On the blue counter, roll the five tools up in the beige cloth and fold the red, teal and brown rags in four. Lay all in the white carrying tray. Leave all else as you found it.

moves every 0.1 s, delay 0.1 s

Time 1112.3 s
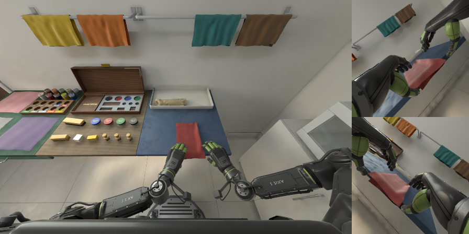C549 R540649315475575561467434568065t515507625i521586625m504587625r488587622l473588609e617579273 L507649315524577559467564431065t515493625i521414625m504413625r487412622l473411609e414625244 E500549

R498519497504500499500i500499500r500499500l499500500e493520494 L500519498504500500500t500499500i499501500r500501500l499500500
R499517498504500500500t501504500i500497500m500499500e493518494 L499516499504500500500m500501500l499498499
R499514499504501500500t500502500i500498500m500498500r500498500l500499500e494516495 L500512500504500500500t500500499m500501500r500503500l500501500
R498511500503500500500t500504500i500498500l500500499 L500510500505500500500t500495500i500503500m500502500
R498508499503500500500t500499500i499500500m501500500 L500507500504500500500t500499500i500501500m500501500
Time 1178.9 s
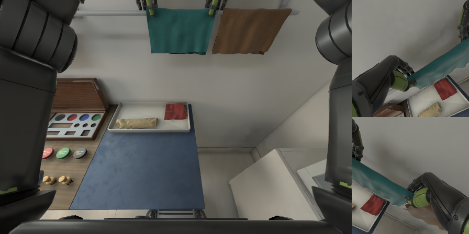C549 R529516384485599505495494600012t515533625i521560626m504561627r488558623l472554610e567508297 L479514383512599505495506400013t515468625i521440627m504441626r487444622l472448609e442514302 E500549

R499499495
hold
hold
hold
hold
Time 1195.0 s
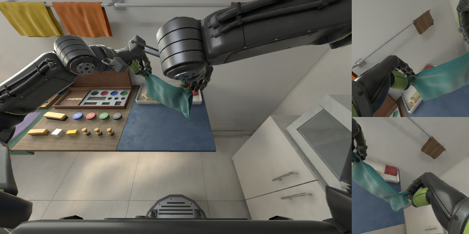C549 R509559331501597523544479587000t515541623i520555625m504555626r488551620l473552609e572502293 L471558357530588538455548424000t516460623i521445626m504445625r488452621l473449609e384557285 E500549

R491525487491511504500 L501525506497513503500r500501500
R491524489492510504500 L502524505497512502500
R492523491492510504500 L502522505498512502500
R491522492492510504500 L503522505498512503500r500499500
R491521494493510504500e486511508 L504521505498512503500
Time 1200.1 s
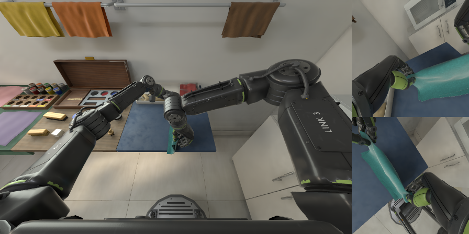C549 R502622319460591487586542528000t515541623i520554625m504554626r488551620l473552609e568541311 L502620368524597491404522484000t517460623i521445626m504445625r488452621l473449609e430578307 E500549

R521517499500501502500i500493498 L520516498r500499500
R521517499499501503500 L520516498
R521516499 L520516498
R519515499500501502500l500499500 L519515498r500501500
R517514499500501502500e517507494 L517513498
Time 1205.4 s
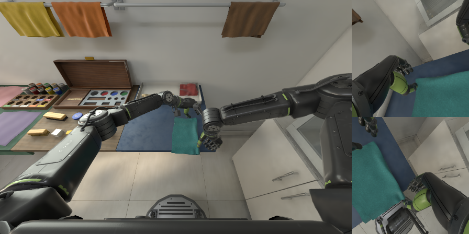C549 R532630318465592484583538541033t514523624i521571625m504571625r488572621l473574609e594542301 L525627367531595507412531465035t515478624i521428626m504428626r488428621l473426609e432578307 E500549

R502489498503491493500e490487503 L491486495499495497500
R501493499502495496500 L495491497500497498500
L498496498
hold
hold
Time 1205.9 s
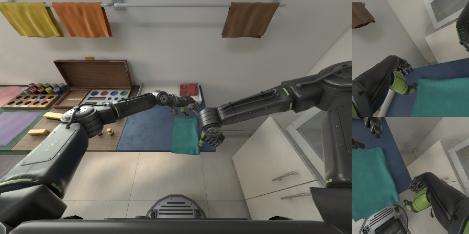C549 R534626318477596485579527554036t515522624i521572625m504572625r488573621l473575609e591537302 L521621366535593508417535457035t515478624i521428626m504428626r488427621l473426609e425574307 E500549

hold
hold
L499499499
L498499499
hold
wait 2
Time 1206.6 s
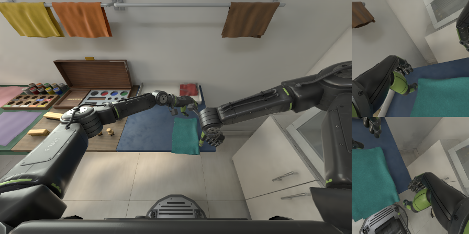C549 R534626318477596485579528554036t515522624i521572625m504572625r488573621l473575609e591537302 L521621366535593508417535457035t515478624i521428626m504428626r488427621l473426609e424574307 E500549

R499499499503497498500t500499500 L494498494501498501500t500501501i500499500m500499500r500499500l500499500
R499499500506495495500i500501500m500501500r500501500l500501500 L488498489502496501500t500502501i500498500m500498500l500498500
R498499500508493493500e490505506 L484498487503495500500t500501500r500499500
R498500500509492492500t500499500i500501500m500501500l500501500e493512506 L481498485503494500500t500502500i500498500m500498500r500498500
R499501501509492492500e492515506 L480498483504494500500
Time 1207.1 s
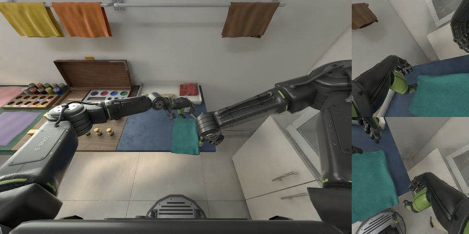C549 R534626319486599492576516563037t515521624i521573625m504573625r488574622l473575609e588537304 L515621362533593513419535453038t515480625i521427626m504426626r488426621l473424609e418570306 E500549

R500501501510492491500t500498500i500501500m500501500r500501500l500501500e490515507 L480499482504494500500t500502500i500498500m500498500r500498500l499498500
R500501501511491491500 L480500482503494500500
R500502501511491491500i500501500m500501500r500501500l500502500 L479499483504493500500t500502500i500498500m500498500r500498500l500498500
R500502501511491491500i500501500m500501500r500501500 L479499482505493501500
R501501501511490491500t500498500i500502500m500502500r500502500 L479498482504493501500t500502500m500498500r500498500l500498500e481517480
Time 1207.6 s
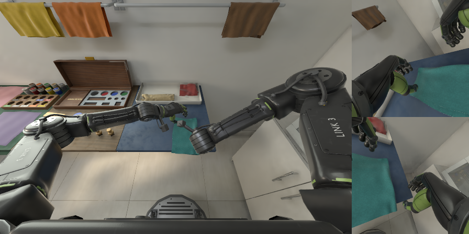C549 R535628321502599510565491575040t515519624i521574625m504574625r488575622l473577609e582543308 L504621353530592524425539446044t515482625i521424626m504424626r488423621l473422609e404576297 E500549

R502501500511490491500i500501500 L482498482504493501500i500499500e483514481
R502502500511490492500i500501500l500501500e487510505 L484500482504493501500t500502500i500498500r500498500l500498500e485515480
R502502500510490493500i500501500 L486500483504493500500e488515481
R503503499509489494500t500499500i500502500m500501500r500501500l500502500e498512502 L488499483504493500500t500502500i500498500m500498500r500498500l500498500
R503502499508489495500e505516499 L492499483503494500500l500499500e495508490
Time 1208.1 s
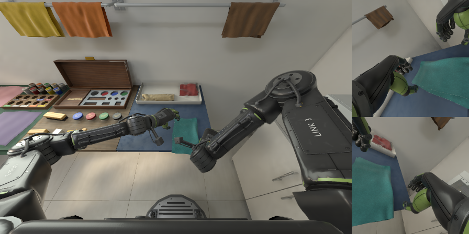C549 R536628322513594531546467582044t515518624i521576625m504576625r488577622l473579609e574547311 L494621344526590535433543440048t515485625i521422626m504422626r488421621l473419609e395584286 E500549

R504502498507490497500t500498500i500502500m500502500r500502500l500502500e509515498 L496500484502494500500t500502500i500498500l500498500e498512488
R504502497507489498500i500501500e511512497 L499501484502495500500r500499500l500499500e502510492
R503502496506488498500t500497500i500502500m500502500r500502500l500502500e512510496 L501501484502495500500t500502500i500498500m500498500r500498500l500498500e503515490
R502502496505487499500e514508495 L502502485502494499500
R501501496505487499500t500497500i500502500m500502500r500503500l499502500e516506495 L503503484502494498500t500502500i500498500m500497500r500498500l500498500
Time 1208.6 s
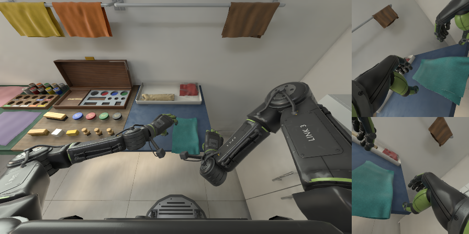C549 R538630322510589545526454585049t515515624i521579625m504579625r487579621l473581609e578554310 L492621336522588541440546435053t515487625i521419626m504419626r488419621l473416609e393591280 E500549

R500502495504486499500m500502500r500502500e514506494 L503503483502495498500
R499503495504485499500t500497500i500503500m500503500r500503500l500503500e523510490 L503504483502495497500t501503500i500498500m500498500r500498500l500498500
R499502495504485499500l500502500e533514484 L503504483502494497500
R499502495504486499500t500497500i500503500m500503500r500503500l500503500e535516480 L504505484502494497500t500502500i500498500m500498500r500497500l500498500
R498502495504485499500e534512479 L505506484502495496500
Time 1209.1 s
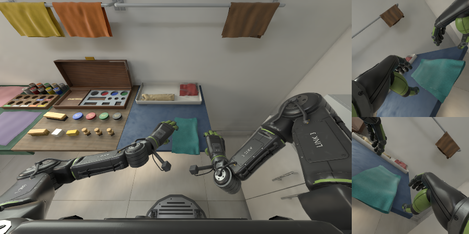C549 R537631320498585552501448585056t515511624i521582625m504582625r487583621l472585609e589559305 L494624328522586547450551430059t515490625i521417626m504417626r488416621l473413609e396601273 E500549

R497502495504486499500t500498500i500502500m500502500r500502500l500502500e531509480 L504507485502495496500t500502500i500498500m500498500r500498500l500499500
R497502495504486499500e526507480 L503507485502495497500l500499500
R497502496504487499500t500498500i500502500m500502500r500502500l500502500e523505481 L504508486502496497500t500502500i500498500m500498500r500498500l500499500
R497502496503488500500l500501500e519504482 L504508487502497497500l500499500
R496502497503489500500t500498500i500502500m500502500r500502500l500501500e515502486 L504509488502497497500t500501500i500498500l500499500
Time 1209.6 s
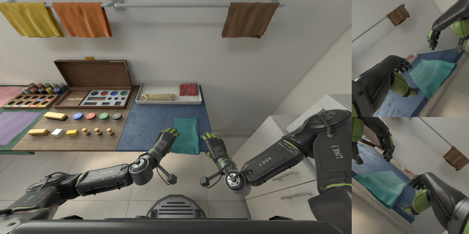C549 R535633318486581556479442579062t515509624i521585625m504585625r487586621l472589609e604564294 L496628321523582552459557428063t515492625i521414626m504414626r487413621l473411609e399610264 E500549

R496502497503491500500e510502490 L503509490502497497500
R496503496503493501500e508504492 L502509491502497497500
R496503496503494501500e505506493 L502508492502498498500
R496503496503496501500e504508494 L502509494502499499500
R496506497503498501500e502512495 L502511496502500499500
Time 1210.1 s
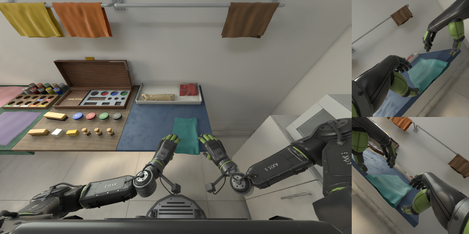C549 R532634317477578558468437571064t514507624i521586625m504586625r487587621l472589609e610567289 L498633317524579556466561429065t515493625i521413626m504413626r487413621l472410609e402615257 E500549

R495510497503499501500e498517496 L501515496502500499500
R495516497503500501500e497522495 L501518497503500500500
R495520497503500500500e497525493 L501519498503501500500
R497521497503500500500e497525491 L501519498503501500500
R498518497503500500500t501501500i500499500m500499500r500499500l500499500e498522490 L500517498504500500500t500501500i500499500r500501500l500501500
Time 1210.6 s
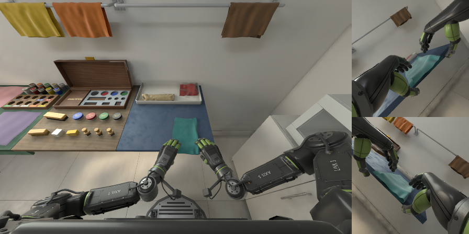C549 R530643316476574562468433567064t514507624i521586625m504586625r487587621l472589609e609577286 L499642316525576560466565432065t515493625i521413626m504413626r487413621l472410609e403617253 E500549

R498516498503500500500e497519491 L500515499505499500500t500496500i500501500m500501500
R499514498504500500500t500503500r500498500l500498500e497516493 L501513500505500500500t500498500i500503500m500502500r500502500l500502500
R499511499504500500500t500502500i500498500m500499500e497514494 L501510500504500500500t500498500i500501500
R499509499503500500500m500499500e498512494 L500508500504500500500i500502500
Ri500499500e499506496 Lt500497500m500501500r500505500l500505500
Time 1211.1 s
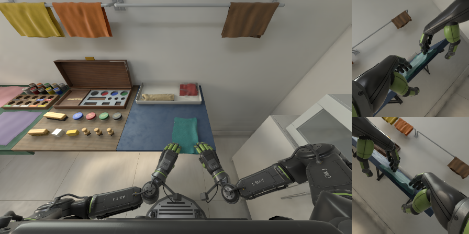C549 R529650315476570567468429563061t515509624i521585625m504586625r487585621l473587609e607587281 L499649316525571566466570437061t515491625i521414626m504415626r488414621l473413609e405619250 E500549

L500500499t500500499r500501500l500501500
Rm500499500 Lt500496500i500502500m500502500r500505500l500504500
R500500500 Lt500501500i500501500m500500499r500498500l500497500
hold
hold
L500500500i500502499
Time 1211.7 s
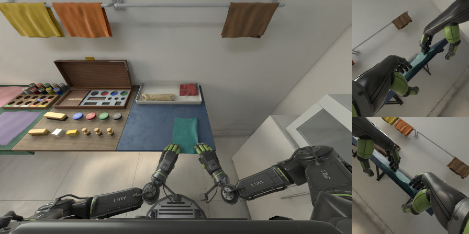C549 R530651315476570567468429562060t515510624i521585625m504585625r487585621l473587609e607588281 L499650316525570567466571439060t515490625i521415626m504416625r487416621l473413609e406620249 E500549

R500500501 L500501500t500501500
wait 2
Lm500500501
Rm501499500 Li499503501
Rt500504500i500498500m500499500r500494500l500494500 L500499500t500498500i500503501r500506500l500506500
R500499500501501499500t500509500i500495500m500498500e501503496 L500499501501500500500t500493500i500505501m500502500
R499498501502501499500t500502500i500499500m500499500e502505494 L500499501502500500500t500496500i500505500m500505500r500503500l500503500
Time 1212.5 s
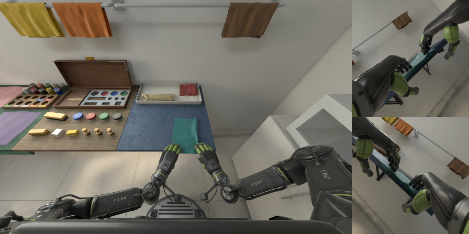C549 R530651316476570568468429562058t515512624i521584625m504584625r487582622l473583609e607588281 L499650316525570567466571439060t515490625i521415626m504415626r488418621l473417610e406620249 E500549

R499498501502500500500t500505500i500496500m500497500r500497500l500498500e502505494 L501499501502500500500
R499498501502500500500t500502500i500495500m500495500r500497500l500498500e502504494 L501498501502500500500t500497500i500504500m500505500r500503500l499503500
R499498502503500500500i500495500m500495500e501504494 L501498501502500500500i500505500m500505500
R499498501503500500500t500504500i500495500m500495500r500496500l500496500e501504494 L502498502502500500500t500496500i500505500m500506500r500505500l500504500
R498497501i500495500m500495500e502504494 L502498502502500500500t500496500i500505500m500506500r500504500l500504500
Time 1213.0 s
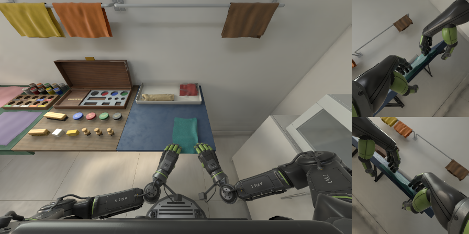C549 R529651317477567571468426559047t515517624i521579625m504579625r487577622l473579609e608591277 L500650317525567570466574442048t515484625i521420626m504422626r488423621l472421609e406620249 E500549

R498497501501500500500i500495500m500495500r500495500l500495500 L501497501502500500500t500496500i500505500m500506500r500505500l500504500
R499497501t500503500i500495500m500495500 L501497501t500496500i500506500m500505500r500504500l500504500
R499497501501500500500t500503500i500495500m500495500r500495500l500495500 L501497501501500500500t500496500i500506500m500506500r500504500l500504500
R498497501t500503500i500495500m500495500 L500497501t500495500i500506500r500503500l500504500
R498497501t500503500i500495500m500494500r500496500l500496500 L500498501t500495500i500506500m500505500r500504500l500505500
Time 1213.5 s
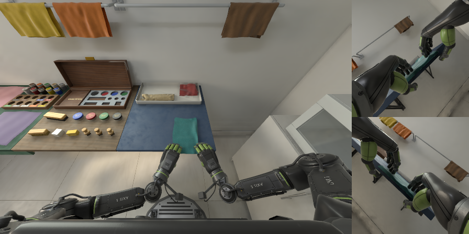C549 R529649318477565572468425557035t515522624i521572625m504572626r488570622l473572609e609591276 L501648318525565572466575444034t515478625i521427626m504430626r488430621l472427609e407620250 E500549

Rt500503500i500495500m500495500r500497500 L500498501t500498499i500504499m500502499r500505500l500505500
R499497500t500503500i500495500m500494500r500496500l500496500 L500498500499500500500t500495499i500504499m500504499r500507500l500506500
R499497501499500500500t500504501i500495500 L500497500t500496500i500506500m500504500r500503500l500503500
R499497501t500504500i500494499m500495499r500496500l500496500 L501497501499500500500i500505500m500505500r500503500l500503500
R499498501t500505500i500495500 L501497501t500497500i500505500m500505500
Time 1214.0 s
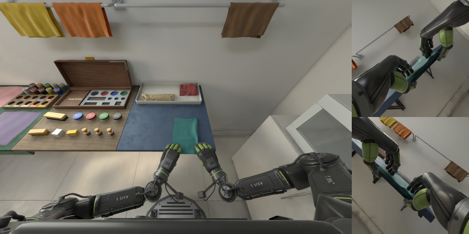C549 R528648318477566572468425558023t515527625i521565626m504564626r488565622l473567609e609591276 L501647319525566571466575443022t515471624i521433626m504435626r488437621l473434609e407620250 E500549

R499498501498500500500t500505500i500494500m500495500r500495500l500495500 L500497501498500500500t499496500i500507500m500506500r500504500l500504500
R499497501496500500500t499504500r500497500 L500497501496500500500t499496500
R499496500494500500500t499501500m500498500r500495500l500494500 L500497501494500500500t500496500i500507499m500505499r500504500l500504500
R499497500494500500500t500507498i500494498m500498499r500494500l500494500 L500497500494500500500i500504499m500502499r500504500l500504500
R498497500496500500500t500509497i500494498m500497498 L500497499496500500500t501495498i500506498m500504498r500507500l500507500
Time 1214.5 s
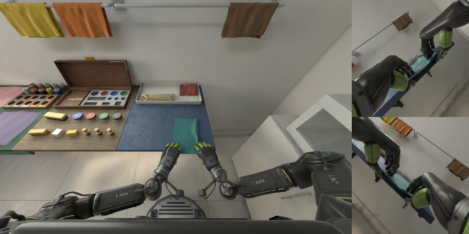C549 R528647318477570567468429563014t515531625i521560626m504560626r487558622l473559609e610589277 L502646319525570566466571438011t515466624i521440626m504441626r488442621l473440609e407620251 E500549

R499497500498500500500t500507498m500498499 L500497499t501490497i500508498m500505499
R499496499 L500497499t501487496i500509497m500505498
R499496500t500505499r500499500 L500497499t501490497
R499497500 L500498499t501492497i499507498m501503499r500501500l500501500
R499497500l500499500 Li499507498m501503499r500501500
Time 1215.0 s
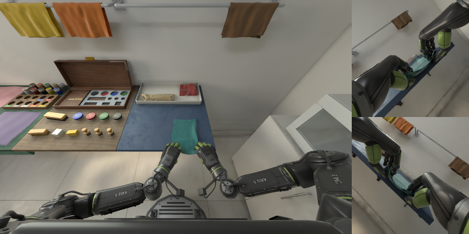C549 R527646318477572565468431565005t516537623i521555624m504558625r488554622l473556609e611588277 L502644319525572565466569436000t516458622i521444625m504445624r488448621l473446609e407620252 E500549

Rm500499500 L500498499l500501500
R500498500 Lt501492497m500503499r500501500
R500498500i500499500 L499498500l500501500
Rr500499500 Lm500503499
hold
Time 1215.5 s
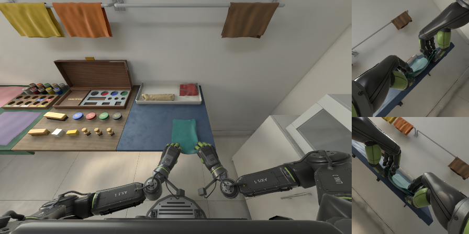C549 R527645318477572565468431565004t516537623i521555624m504557625r488553622l473555609e611587276 L502644319525572565466569436000t515459622i521445625m504445625r488449621l473447610e407620252 E500549

Rt500504499m500499500
hold
R499497501499500500500l500499500 L499498501499500500500
R499494503497500500500i500499500 L499495503497500500500
R500491507495500500500 L500491506495500500500
R500489509494500500500m500499500r500499500 L500489508493500500500t501494498
R500487511494500500500t498507498 L500488508492500500500
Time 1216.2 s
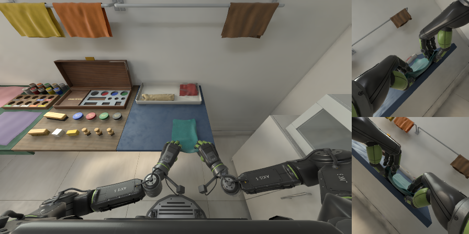C549 R527643319476576561468435569006t518534624i521554624m504556625r488552622l473554609e612585277 L502641320525575561466566433000t515459622i521445625m504446624r488449621l473448610e407619254 E500549

R500487512493500500500i500499500 L499488509492499501500t501493498
R500488509491499500500t499505499m500499500l499499500e504481506 L499488509492500500500
R500488508491499500500t500502500 L500488509491500500500r500501500
R500488508490500500500t500503500r500499500l500499500 L499488509490500500500t501492497i499507498l500501500
R500488509489500500500t500503499i499497499l500499500 L500488509489500500500m500503499
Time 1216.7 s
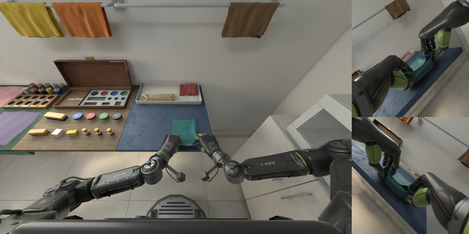C549 R528637324476584548468446578001t516539623i521555625m504555625r488551622l472553609e615576279 L502636325525584547466554423000t515459623i521445625m504446624r488450621l473448610e407616262 E500549

R500489510489500500500r500499500l500499500 L500489510489500500500t501491497i500508497
R500489510489500500500m500498499r500499500l500499500 L500489511489500500500
R500489510489500500500 L500490511489500501500
R500490510489500499500 L500491510489500500500r500501500
R500492510489500499500t500504499m500499500 L500492510489500500500
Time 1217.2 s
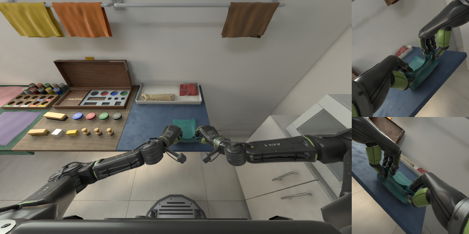C549 R528632329476592530468464588001t516539623i521555625m504555625r488550622l472552609e616566281 L502631330524593529466536413000t516459623i522445625m504447624r488450621l473448610e409611273 E500549

R500493511489500500500e495477510 L499492511489500500500e503486521
R500493511489500500500 L500493511489500500500e504486519
R500493511489500500500i500496499 L500494512490500500500e505488516
R500494511490500500500 L500494512490500500500
R500495511490500500500i500497499 L499495512490500501500
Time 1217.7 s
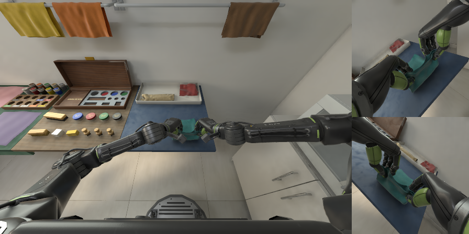C549 R528629335476597510468483593000t515539624i521554625m504555625r488550622l473552609e613554286 L503628335525596509465518408000t516459623i522445625m504447624r488451621l473448610e411604283 E500549

R501496512490500500500 L499496512490500501500
R500496513490500500500t500505498i500497499e489483510 L500497513490500500500
R500497512490500499500t500504499e488489510 L500498513490500500500
R500499512490500499500e488489510 L499499513490499500500
R500501512490500500500e486490511 L500500512490500500500
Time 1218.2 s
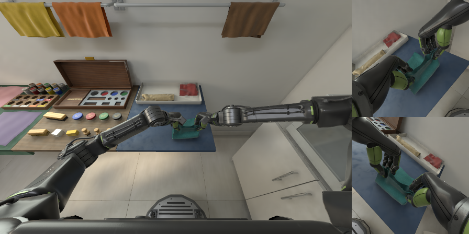C549 R528628341476597491468501595000t516539624i521554625m504555625r488550622l473552609e608545291 L503626342524597490465499406000t516459623i522445625m504447624r488451621l473448610e415599290 E500549

R500501513490500500500l500499500e486493511 L500502513490500500500
R500501513490500500500r500499500e488500510 L500502514491500500500
R500502514490500500500e490507509 L499503514491500500500
R500504513490500500500e490512509 L499503513491500500500
R500504511491500500500 L499504512491499501500
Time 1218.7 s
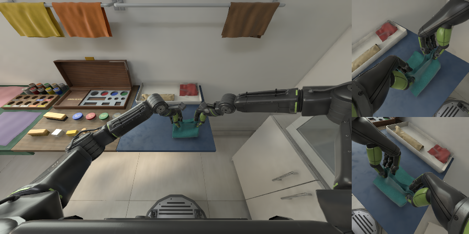C549 R529630348476593473468519593000t516539624i521554625m504555625r488549622l473551609e602543296 L503628349524593472465482408000t516459623i522445625m504447624r488451621l473448610e420595295 E500549

R499502508493500500500 L500503509493500500500
L500501504497500500500
hold
Rt500505499 L499498498
hold
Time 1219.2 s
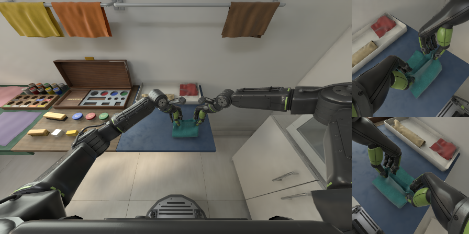C549 R529631351476591465468526591000t516539624i521554625m504555625r488549622l473551609e599547299 L503629352524591465466474410000t516459623i522445625m504447624r488451621l473448610e425593298 E500549

hold
Ri500496499m500498499
R499499499
hold
Rt500505498r500499500l500499500
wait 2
R499501504497500500500 L499502505498500500500
R499504510494500500500m500498500 L499505511495500500500
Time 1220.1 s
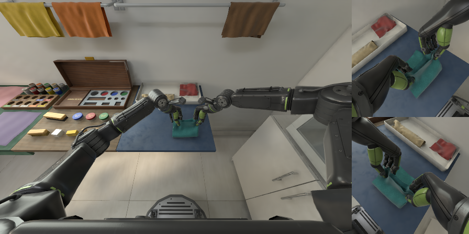C549 R529631351476591465468526591000t516539624i521554625m504554625r488548622l473550609e599547299 L503629352524590465466474410000t516459623i522445625m504447624r488451621l473448609e425593298 E500549

R500507514493500500500 L499507516493500500500
R500508515492500500500 L500508517493500500500
R500508515492500500500 L500508516493500500500
R499507513492500500500 L499508513493500500500
R499507511493500500500 L499508511494500501500
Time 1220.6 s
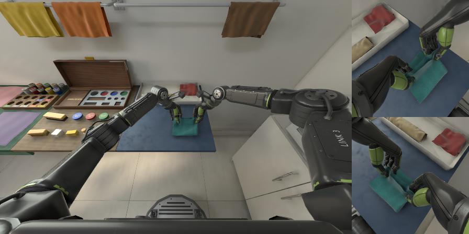C549 R529635359476584452468539586000t516539624i521554625m504554625r488548622l473550609e591555303 L503634360524585453465462414000t516459623i522445625m504447624r488451621l473448610e433590302 E500549

R499507508494500500500 L499508510495500501500
R499507507494500500500 L499508508495500500500
R499507506495500500500 L499508507496500500500
R500506505496500500500 L499506505496499500500
R500504503496500500500 L499504503
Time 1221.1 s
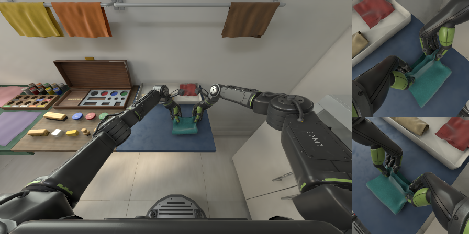C549 R529639363475578443468549581000t516539624i521554625m504554625r488548622l473550609e581562307 L503639365524580444465453419000t516459623i522445625m504447624r488451621l473448610e445585305 E500549

L499502501499500500500
R499499499
L499498498
hold
hold
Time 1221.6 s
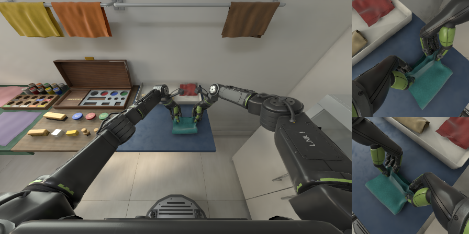C549 R529640364475576440467551579000t516539624i521554625m504553625r488548622l473550609e577565308 L503640366524578443466452420000t516459623i522445625m504447624r488451621l473448610e449583306 E500549

R499498498 L498498497
R500497498t500503499i499498499m500500499r500503500l499503500 Lt500494498i499505498m500500499r500497500l499498500
R501497497t500499500i500502500m500503500r500508500l499506500 L498497497501500500500t500501500i499500499m500496500r500493500l500495500
R501496496501500500500t499494500i500506500m500507500r500510500l499511500 L498496496t499509501i499494500m500491501r500489500l499489500
R501496496t499492501i500507500m500508501l500509500 L498496496501500500500t499510501i500493500m500491501l500492500
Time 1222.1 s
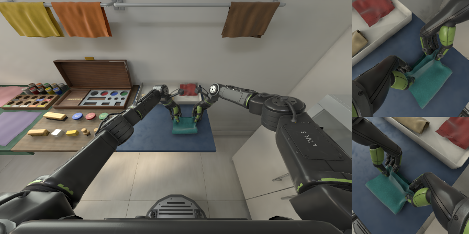C549 R529640364475576441468551579002t516538624i521556625m504555625r488553621l472554609e578564308 L503639366524579443466452419000t515460623i521444625m504445624r488447621l472445609e448583306 E500549

R500496497i500506500r500508500l500508500 L498496496502500500500t500510501i500492501m500493501r500491500l499492500
R500497498501500500500t500495500i500505500m500505500r500507500l501507500 Ll500494500
R501497498t500495500i500505500m500505500r500507500l501506500 L498497497502500500500t500505500i500496500m500496500r500494500l500493500
R501497499502500500500r500505500l500505500 L499497498503500500500t500503500
R500497501503500500500t500496500i500504500m500504500r500505500l500504500 L498497500504500500500t500504500i500496500m500496500r500496500l500496500
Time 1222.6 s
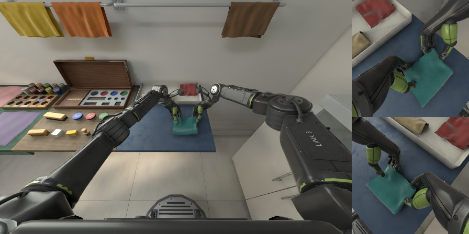C549 R530639363475577442467550580021t515529624i521565625m504565625r488565621l473567609e580563307 L502638365523581446466455418022t515472624i521435625m504435625r488435621l472432610e444586305 E500549

R500497503504500500500r500503500 L498497502506500500500
R501497504505500500500t500496500i500504500m500504500r500504500l500504500 L498498504508500500500t500504500i500496500m500496500r500496500l500496500
R501497505507500500500e502496501 L498498504509500499500
R501497506508501500500t500495500i500505500m500505500r500505500l500505500 L498498504510500499500t500505500i500496500m500495500r500495500l500495500
R502496506509501500500r500503500 L497497504510500500500
